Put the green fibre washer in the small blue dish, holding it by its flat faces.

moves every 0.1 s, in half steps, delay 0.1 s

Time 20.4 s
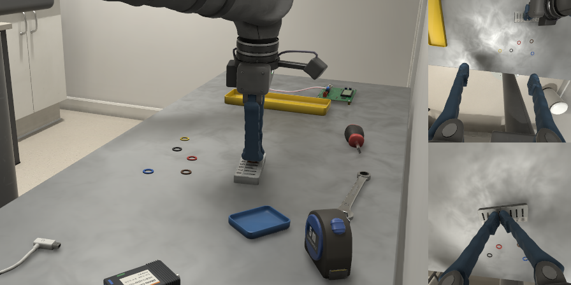C520 R519584459502599510482511402001e457502397 L491520494500600500462500407124e505475574

R496496481
R496502483
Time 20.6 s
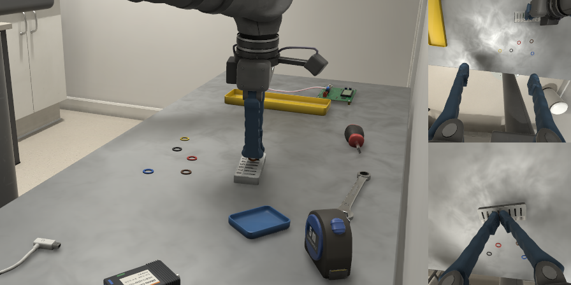C520 R519582458502599510482511402001e457501396 L491520494500600500462500407124e505475574

hold
R499504496
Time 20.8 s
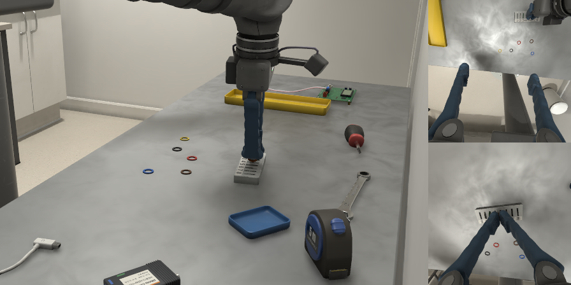C520 R519582456502599511482511402001e457501395 L491520494500600500462500407124e505475574

hold
hold
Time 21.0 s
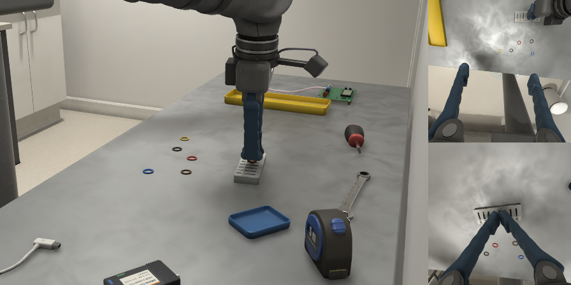C520 R519582456502599511482511402001e456501394 L491520494500600500462500407124e505475574

hold
R500502500
hold
R498504501
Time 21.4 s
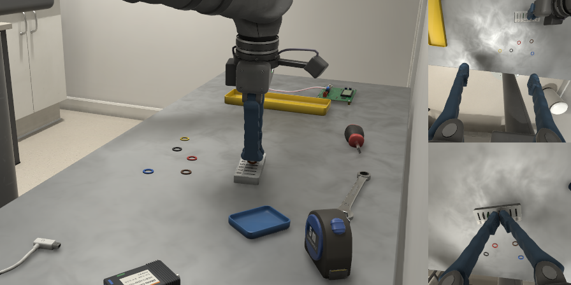C520 R519582455502599510482511402001e456501394 L491520494500600500462500407124e505475574

R498506501
R498508501
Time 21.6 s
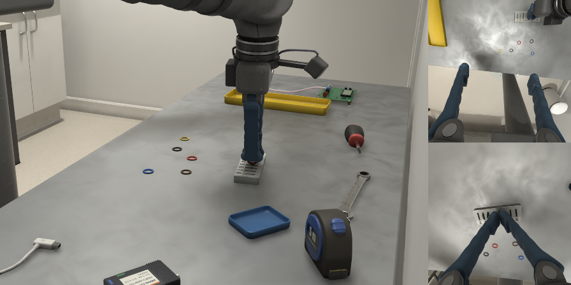C520 R519583455502599511482511402001e456501394 L491520494500600500462500407124e505475574

R500508500
R500506500
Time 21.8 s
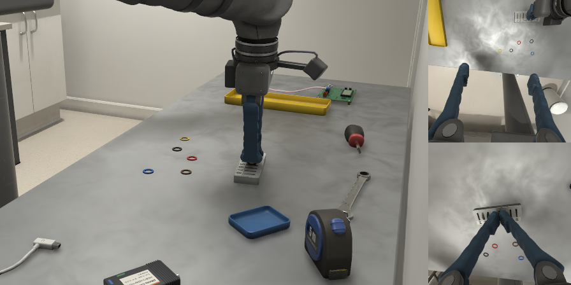C520 R519583456502599511482511402001e456502394 L491520494500600500462500407124e505475574

hold
hold
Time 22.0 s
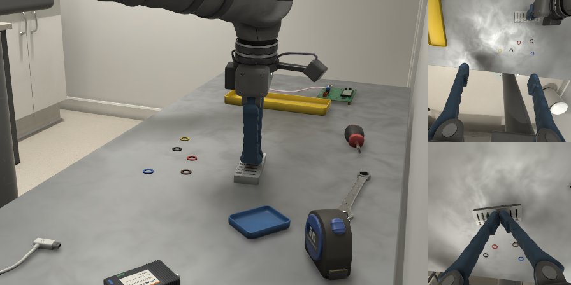C520 R519584456502599511482511402001e456502394 L491520494500600500462500407124e505475574

hold
R501504502
R501508502500500500510e498512501
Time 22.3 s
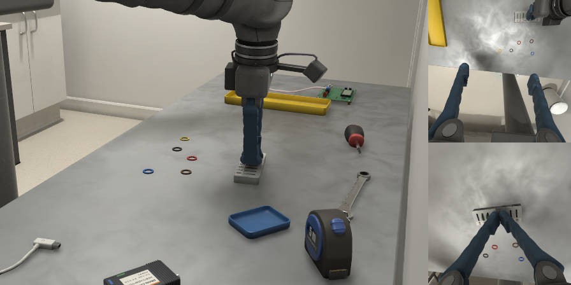C520 R519584456502599510482511402001e456502395 L491520494500600500462500407124e505475574

hold
R500502500
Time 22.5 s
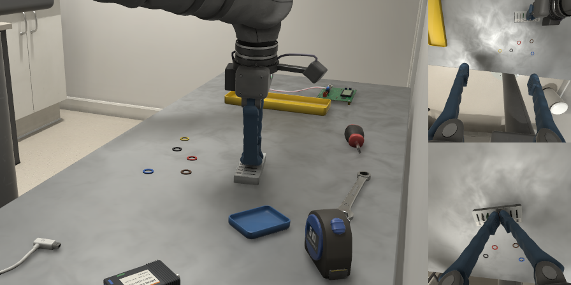C520 R519585456502599511482511402001e456502395 L491520494500600500462500407124e505475574

R499492498
R500482500500500500503
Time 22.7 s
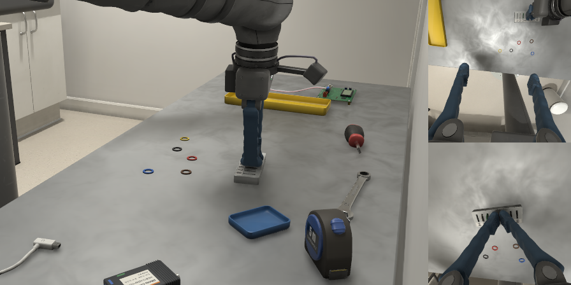C520 R519585456502599511482511402005e456503395 L491520494500600500462500407124e505475574

R504478509
R509482523
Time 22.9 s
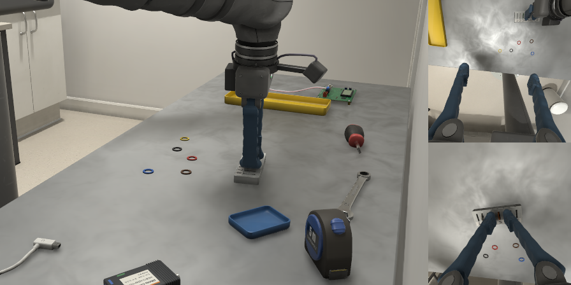C520 R519584456502599510482511402016e456503395 L491520494500600500462500407124e505475574

R509492530
R510500529
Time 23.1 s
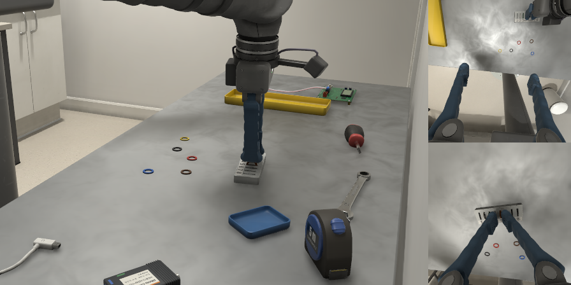C520 R519582457502599511482511402006e457502395 L491520494500600500462500407124e505475574

R505504518
hold
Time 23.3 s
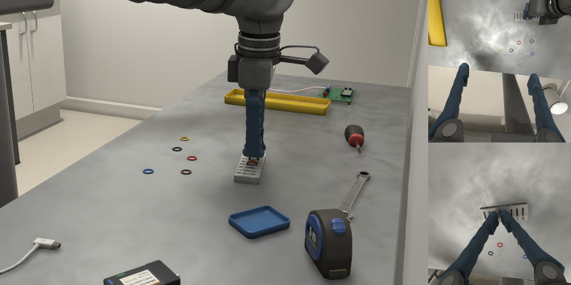C520 R520582460502599511482511402006e458502398 L491520494500600500462500407124e505475574

hold
R501500502
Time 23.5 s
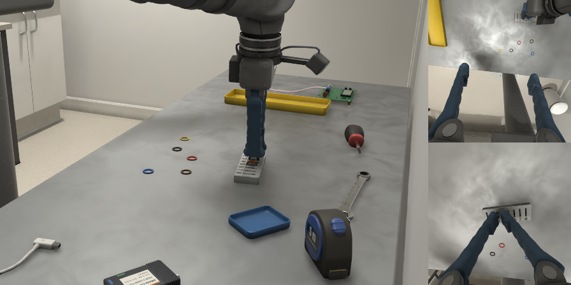C520 R520582461502599511482511402006e458502399 L491520494500600500462500407124e505475574

hold
hold
R501506502500502500500
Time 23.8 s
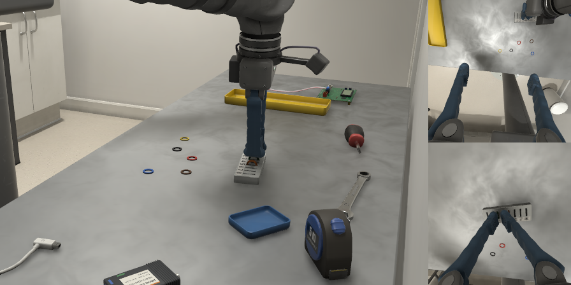C520 R520582461502599511482511402006e458502399 L491520494500600500462500407124e505475574

R502512503
R501514504
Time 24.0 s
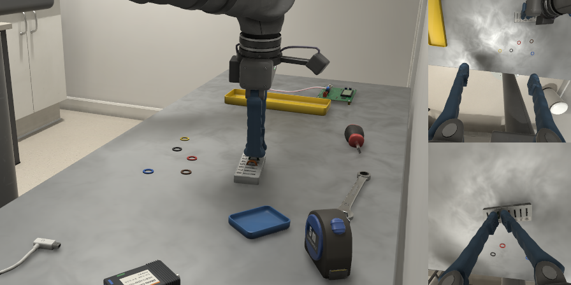C520 R520583461502599511481511402006e458502399 L491520494500600500462500407124e505475574

R498514504
R494510502
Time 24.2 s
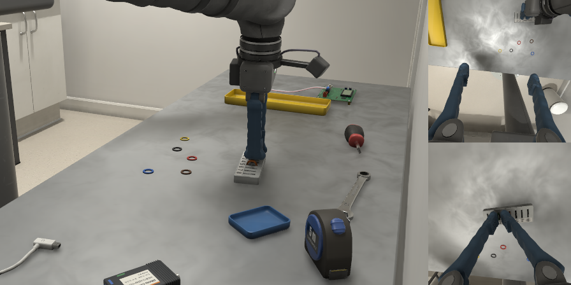C520 R521584461502599511481511402006e458503400 L491520494500600500462500407124e505475574

R494508502
R499506498
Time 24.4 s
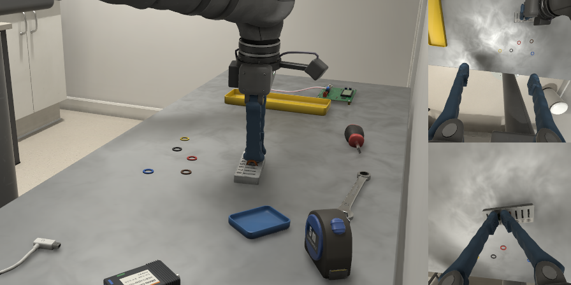C520 R520585462502599510481511402006e458503400 L491520494500600500462500407124e505475574

R503506498
R506504498
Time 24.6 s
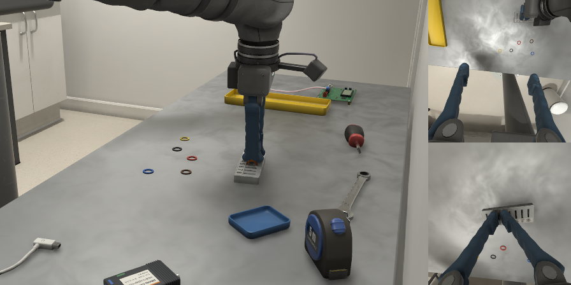C520 R520585462502599511481511402006e458503400 L491520494500600500462500407124e505475574

hold
hold
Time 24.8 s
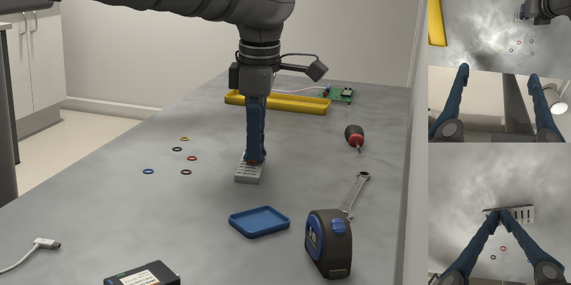C520 R521585461502599511481511402006e458504400 L491520494500600500462500407124e505475574

hold
R500504500499500498494
hold
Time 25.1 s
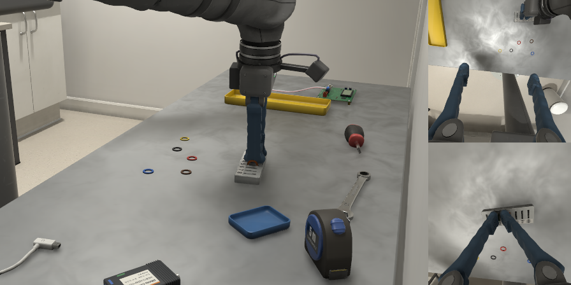C520 R521585461502599511481511402006e458504400 L491520494500600500462500407124e505475574

hold
hold
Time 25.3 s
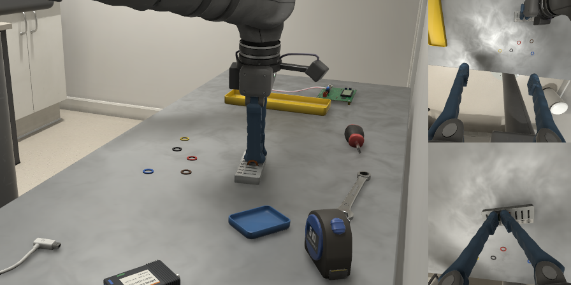C520 R521585461502599510481511402006e458504400 L491520494500600500462500407124e505475574

hold
hold
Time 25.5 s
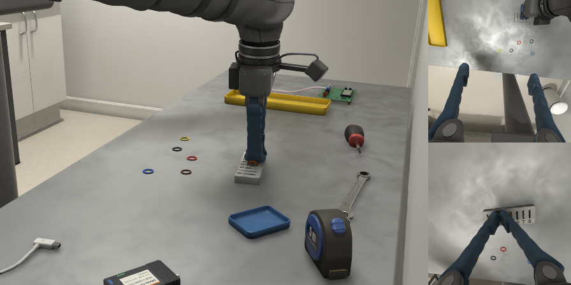C520 R521585462503599510481511402001e458504400 L491520494500600500462500407124e505475574

hold
hold
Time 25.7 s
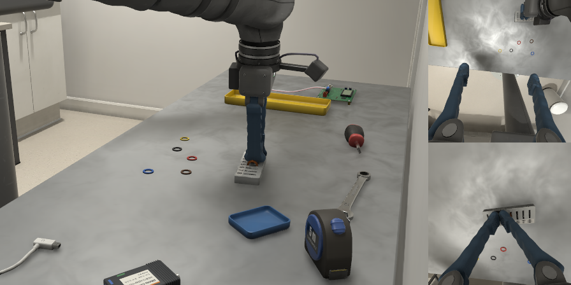C520 R521585462503599510481511402001e458504400 L491520494500600500462500407124e505475574

R500498500
R500490500
R501480497
R499470496
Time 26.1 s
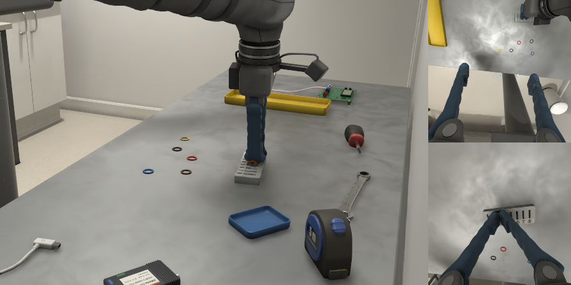C520 R521585461503599510481511402001e458503400 L491520494500600500462500407124e505475574

R499462488503504501500
R500458476503506501500
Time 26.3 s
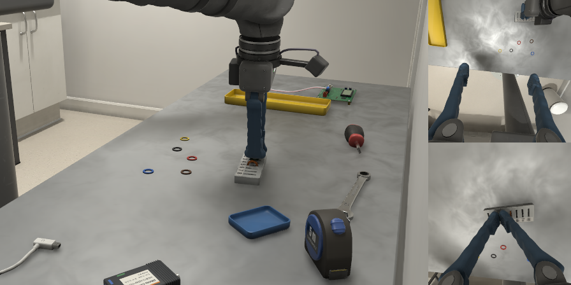C520 R521583461503599510481510402001e458502399 L491520494500600500462500407124e505475574

R499456452506508498500
R498458426506510498500
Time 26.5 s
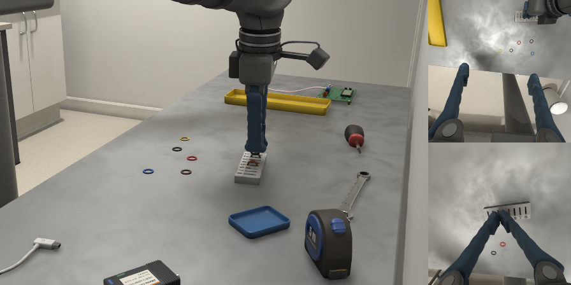C520 R521580460503599511480511403001e458500397 L491520494500600500462500407124e505475574

R497466400509512499500e457492413
R495474384509514499500e450498410
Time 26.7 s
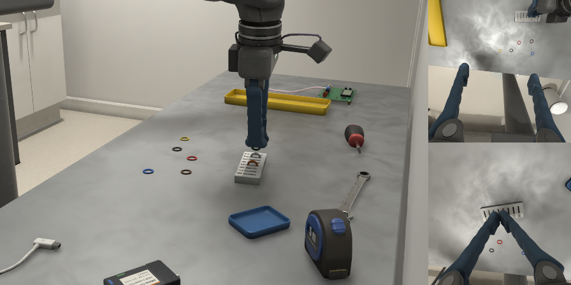C520 R521576455504599512477513403001e456498392 L491520494500600500462500407124e505475574

R495486377509514499500
R493494374509514499500
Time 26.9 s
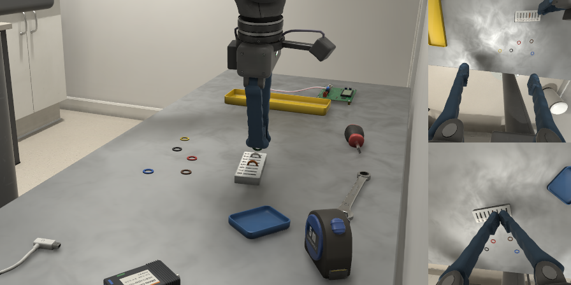C520 R520574448505599514475515404001e452498385 L491520494500600500462500407124e505475574

R494502372509512499500
R494510375508512497500
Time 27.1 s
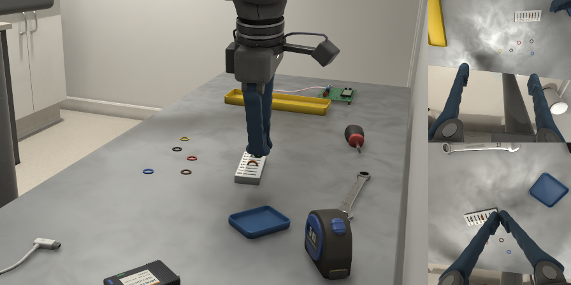C520 R520573436506598517470518406001e448498378 L491520494500600500462500407124e505475574

R495520384508514497500
R494528400508514497500
